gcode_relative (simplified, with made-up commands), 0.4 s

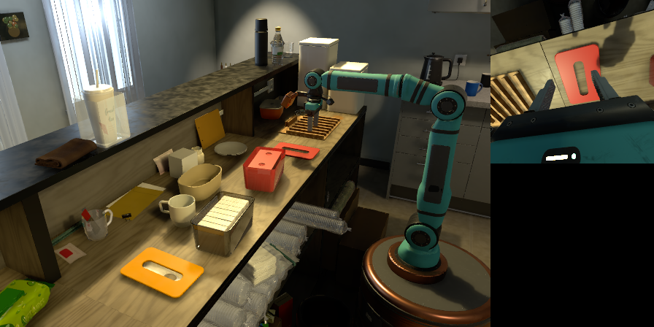R 616 -33 144, 0 0 -100, 1 100 0, 70. Base. Camera 90 1648 774, 42 -80 -43, -89 -46 -2

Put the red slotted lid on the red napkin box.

G91 G1 X23.4 Y17.4 Z-25.4
